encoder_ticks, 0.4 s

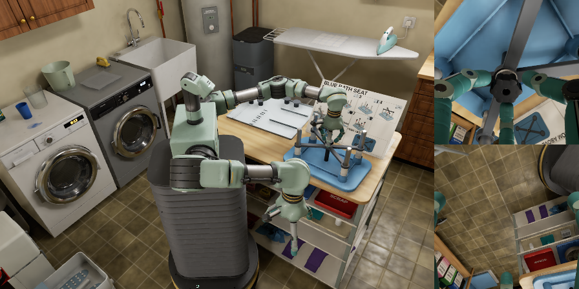R joints 3 134 -6 110 -75 89 74, 334 -457 1111, 0 0 -100, 0 100 0, 142, tips 0 -82 147, 71 41 147, -71 41 147. L joints 97 15 -90 59 -124 116 131, 625 110 984, 1 0 -100, -59 81 -1, 41, tips 0 29 146, 25 -14 146, -25 -14 146. Torso joints 328. Base. Camera 188 -1056 1952, -6 78 -63, 100 1 -9
2083,3571,1974,3299,1200,3060,2892,142,0,-82,147,71,41,147,-71,41,147,3151,2220,1025,2715,635,3367,3540,41,0,29,146,25,-14,146,-25,-14,146,328,0,0,2048

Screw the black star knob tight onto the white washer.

2083,3571,1974,3299,1200,3060,2892,142,0,-82,147,71,41,147,-71,41,147,3151,2221,1025,2718,635,3367,3540,19,0,16,146,14,-8,147,-15,-9,146,328,0,0,2048
